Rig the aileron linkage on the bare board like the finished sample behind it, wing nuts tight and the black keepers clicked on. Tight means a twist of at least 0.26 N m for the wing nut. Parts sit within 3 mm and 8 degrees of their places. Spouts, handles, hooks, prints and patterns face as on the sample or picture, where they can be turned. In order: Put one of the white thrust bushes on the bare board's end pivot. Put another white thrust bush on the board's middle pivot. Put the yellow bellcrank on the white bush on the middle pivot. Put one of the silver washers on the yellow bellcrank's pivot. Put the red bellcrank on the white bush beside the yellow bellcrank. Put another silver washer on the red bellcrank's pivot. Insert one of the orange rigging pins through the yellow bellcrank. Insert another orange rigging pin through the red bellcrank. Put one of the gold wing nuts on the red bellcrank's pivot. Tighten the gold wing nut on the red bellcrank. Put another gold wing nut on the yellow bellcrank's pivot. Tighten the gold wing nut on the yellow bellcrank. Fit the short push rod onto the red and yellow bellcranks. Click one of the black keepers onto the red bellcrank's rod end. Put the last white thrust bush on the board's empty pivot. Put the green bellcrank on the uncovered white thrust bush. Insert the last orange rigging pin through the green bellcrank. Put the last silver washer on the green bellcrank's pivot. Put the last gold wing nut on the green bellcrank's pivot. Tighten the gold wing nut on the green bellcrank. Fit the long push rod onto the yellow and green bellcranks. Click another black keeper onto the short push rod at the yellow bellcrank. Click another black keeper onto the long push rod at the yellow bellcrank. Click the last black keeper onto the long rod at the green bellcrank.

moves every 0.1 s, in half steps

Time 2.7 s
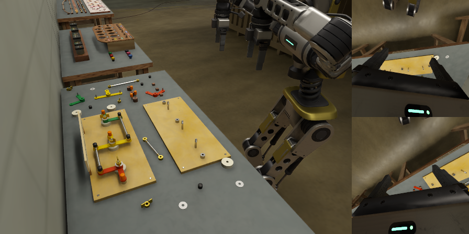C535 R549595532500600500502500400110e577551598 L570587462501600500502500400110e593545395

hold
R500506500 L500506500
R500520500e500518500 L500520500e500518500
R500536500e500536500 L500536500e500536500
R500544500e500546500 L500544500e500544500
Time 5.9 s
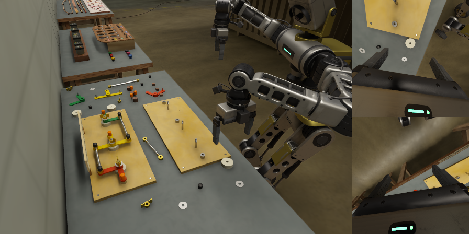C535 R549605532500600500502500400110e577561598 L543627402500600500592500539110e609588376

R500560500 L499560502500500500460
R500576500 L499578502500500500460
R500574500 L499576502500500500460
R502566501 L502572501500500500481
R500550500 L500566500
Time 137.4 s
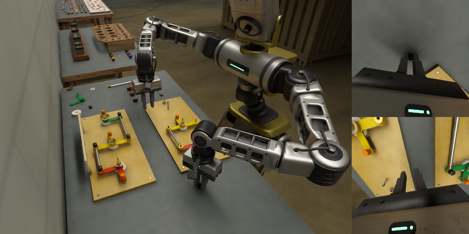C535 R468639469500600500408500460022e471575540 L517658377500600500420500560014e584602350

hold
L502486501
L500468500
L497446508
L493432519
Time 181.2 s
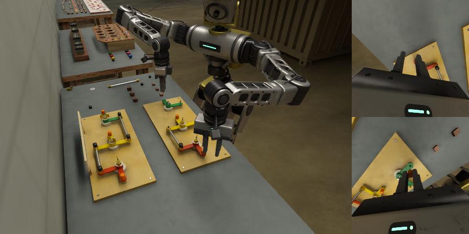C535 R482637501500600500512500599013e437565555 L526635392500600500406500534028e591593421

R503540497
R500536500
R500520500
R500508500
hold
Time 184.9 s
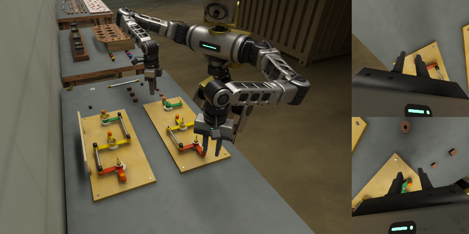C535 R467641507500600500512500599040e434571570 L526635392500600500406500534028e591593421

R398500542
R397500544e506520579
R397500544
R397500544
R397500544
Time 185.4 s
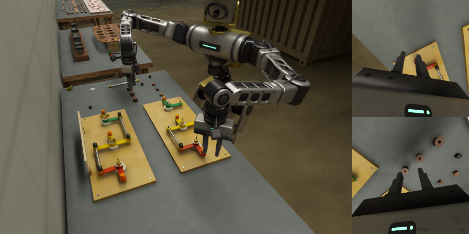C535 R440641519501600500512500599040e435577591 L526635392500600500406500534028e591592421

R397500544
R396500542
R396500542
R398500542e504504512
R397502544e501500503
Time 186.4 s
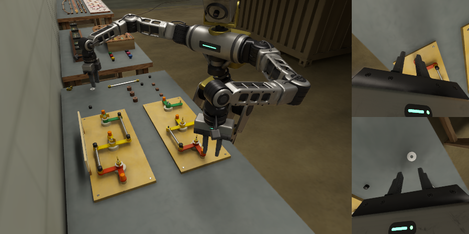C535 R386650543501600500512500599040e435583594 L526635392500600500406500534028e591593421

R457526514
R479510505
hold
hold
R500500500
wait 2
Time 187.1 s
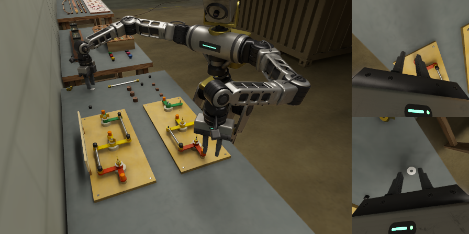C535 R380654545500600500512500599040e434584591 L526635392500600500406500534028e591593421

hold
R501512503
R502522505
R502524505
R502516501
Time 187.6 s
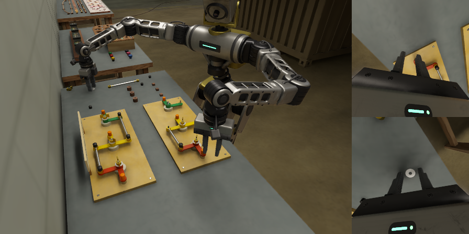C535 R381657546500600500512500599040e434585591 L526635392500600500406500534028e591593421

R500508500
hold
hold
R500502500500500500474
hold
hold
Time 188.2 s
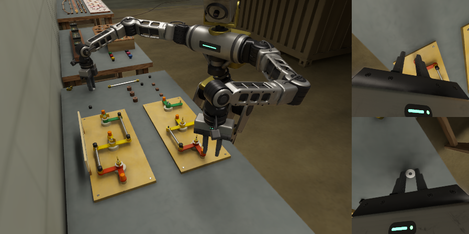C535 R381658545500600500512500599025e434586591 L526635392500600500406500534028e591593421

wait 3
R500488500
R503472499
R516444491
R534426482
R558428470
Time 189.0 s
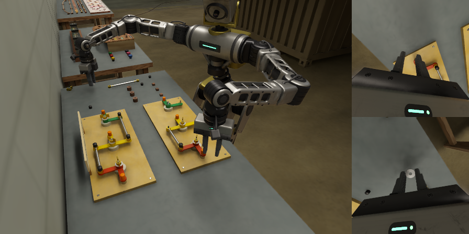C535 R384647544500600500512500599025e435583594 L526635392500600500406500534028e591593421

R579444458
R592468450
R597488448e503488503
R600500446
R600500446
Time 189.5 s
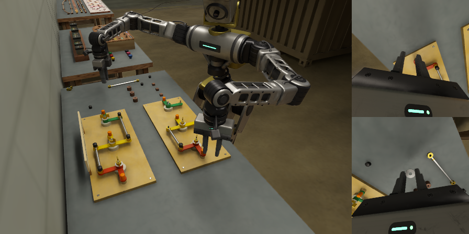C535 R408639531499600500512500599025e437580597 L526635392500600500406500534028e591593421

R600500446
R600502446
R600502446
R599500448e491476452
R597500448
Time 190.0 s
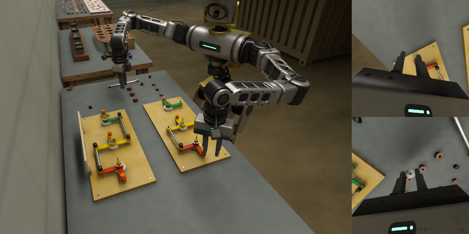C535 R435640517500600500512500599025e435576588 L526635392500600500406500534028e591593421

R598500446
R600500446
R599500448
R599500448e506476413
R597500448e514472407
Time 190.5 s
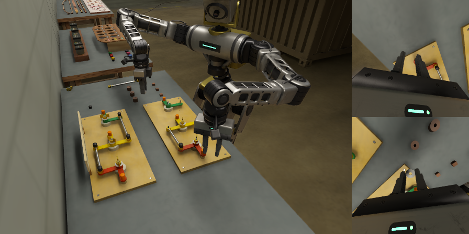C535 R461640502500600500512500599025e434570568 L526635392500600500406500534028e591592421

R598498446e522474404
R597500448
R586502454
R571506462
R547512474
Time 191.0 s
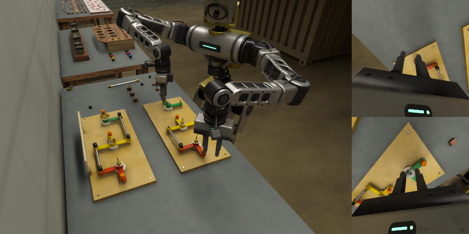C535 R485640490500600500512500599025e441566543 L526635392500600500406500534028e591593421

R524518487
R508512494
hold
R500500500
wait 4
R497502501
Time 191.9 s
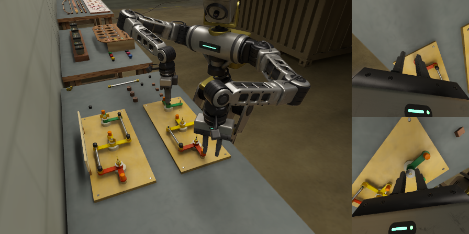C535 R488642488500600500512500599025e442567540 L526635392500600500406500534028e591593421

R497504501
R497508501
R498510499
R500512500
R500514500
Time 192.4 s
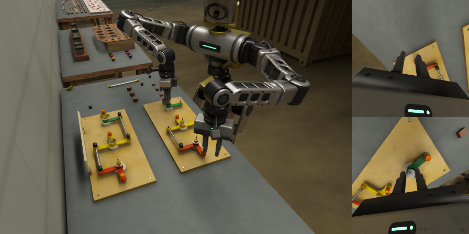C535 R488645488500600500512500599025e442568539 L526635392500600500406500534028e591593421

R500516500
R500514500
R500508500
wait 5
R501500498500500500514
hold
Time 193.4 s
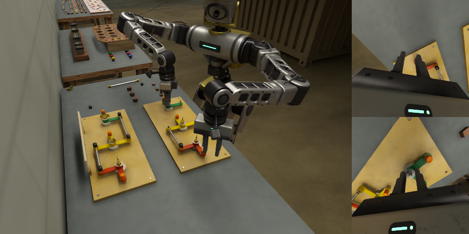C535 R488647488500600500512500599025e442569539 L526635392500600500406500534028e591593421

hold
hold
hold
hold
hold
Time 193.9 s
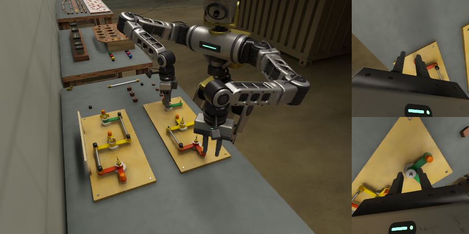C535 R488647488500600500512500599039e442569539 L526635392500600500406500534028e591593421

hold
R500488500
R500474500
R500464500
R497464501
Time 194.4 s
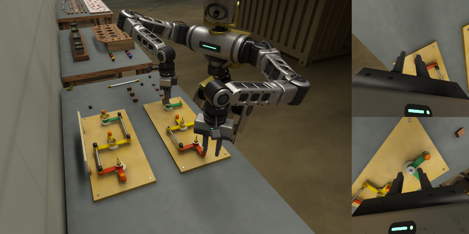C535 R488642488500600500512500599039e442567540 L526635392500600500406500534028e591593421

R488478504499498502500
R475492510501496503494
R450500520502492507500
R424500528500488511500e481496553
R407500535500484513500e478498567
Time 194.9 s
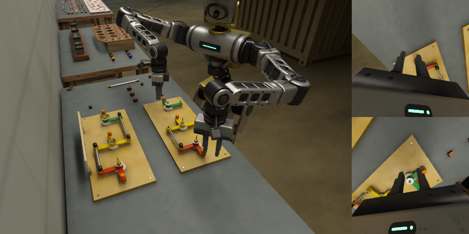C535 R475640493494600500505501600033e439566548 L526635392500600500406500534028e591593421

R399500540502482513500e478506575
R396502542501482515500e481510578
R396500542499482515500e487510578
R397500540498482516500
R397500540498482516500
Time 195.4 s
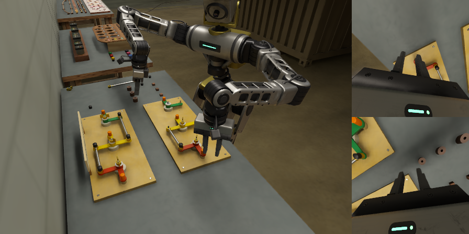C535 R450640502483598498490501599033e435568569 L526635392500600500406500534028e591592421

R396500542499482515500
R394498541497482514500
R395500539497482516500
R397500540497482516500e509522563
R397500540497482514500e512520562
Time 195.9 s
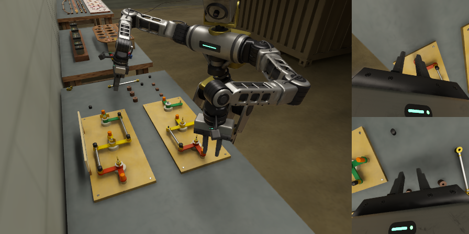C535 R419640515470595491471500596033e435575589 L526635392500600500406500534028e591593421

R397500540495482513500e512530555
R395500539495482515500e513536553
R394500541495482515500e512534543
R396500542495482515500
R397500540495482515500
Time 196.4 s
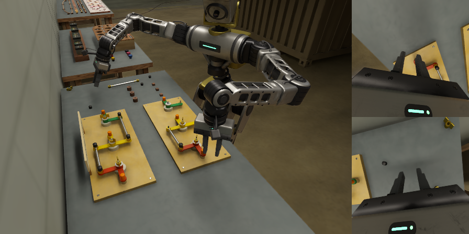C535 R391640526460590480456500590033e439583602 L526635392500600500406500534028e591593421

R397500540493482514500
R397500540493482513500
R397500540493482513500
R397506540492482512500
R401526539492482512500
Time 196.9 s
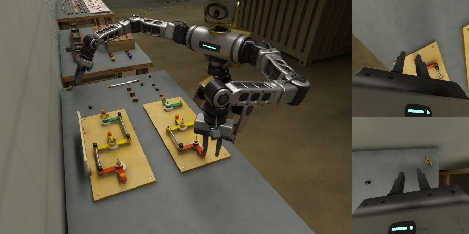C535 R363641536455583467442501581033e440586605 L526635392500600500406500534028e591593421

R407540535492484512500
R427538527494488511500e484506467
R449526518495492507500
R474512508
R491506501499498502500
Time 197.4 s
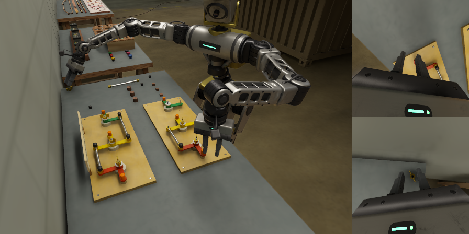C535 R349648542453579460435500576033e436588598 L526635392500600500406500534028e591592421

hold
hold
hold
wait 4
R503512503500502500500
R504524506500504500500
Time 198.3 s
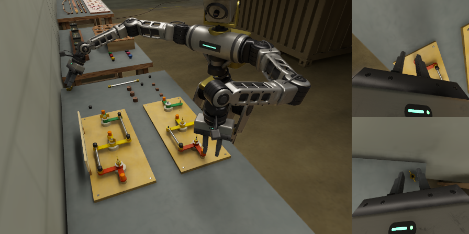C535 R349650542453579460436500577033e436589598 L526635392500600500406500534028e591592421

R504534508
R501536503
R500526500
hold
R500502500
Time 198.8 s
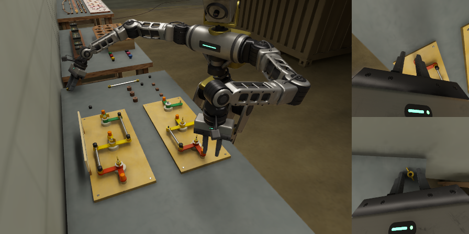C535 R350656543452579461437500577033e436591597 L526635392500600500406500534028e591592421

R500502500500500500475
hold
hold
hold
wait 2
R501486498
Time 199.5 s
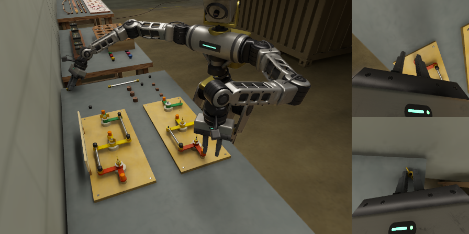C535 R350656543452579461437500577015e436591597 L526635392500600500406500534028e591592421

R505468498500498500500
R519444494500494500500
R539426486500488500500
R564430474500478500500
R587446465501470498500
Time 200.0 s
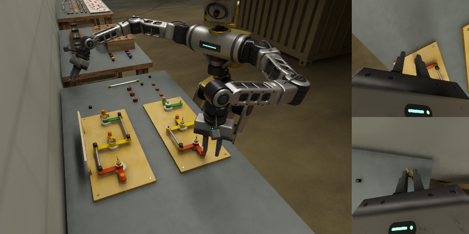C535 R360640539457579456428500569015e440588605 L526635392500600500406500534028e591592421

R599470461501466498500
R604490458500464500500
R604500458498464499500
R606502459499464497500
R607502457501464498500
